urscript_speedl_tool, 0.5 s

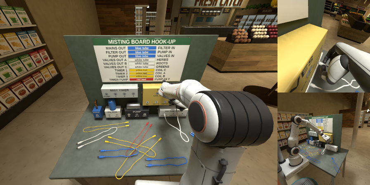R 300 581 613, -1 93 36, 100 0 3, 0, tips 25 52 154, 26 79 156, 9 62 95, -14 58 85, -30 58 76. Base. Camera 1584, 0 59 81, 100 0 0

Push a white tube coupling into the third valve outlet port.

speedl(in_tool([0.003, -0.001, -0.006, 0.00, 0.00, 0.01]), a=5)
rq_move(255)
set_thumb([0.000, 0.000, 0.000])
set_index([0.000, 0.000, 0.000])
set_middle([0.000, 0.003, -0.007])
set_ring([-0.001, 0.003, -0.007])
set_little([-0.001, 0.003, -0.006])
set_base([0.000, 0.000, 0.000])
